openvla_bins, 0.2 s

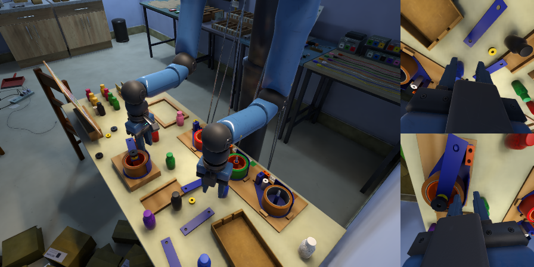R -207 41 849, 0 76 65, 55 -54 63, 26. L 42 177 712, 1 75 66, -92 -25 29, 40. Base. Camera 694, 0 -75 -66

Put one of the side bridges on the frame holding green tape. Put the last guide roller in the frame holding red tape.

102 110 148 128 119 121 70 107 141 114 127 107 111 109 128 128 128
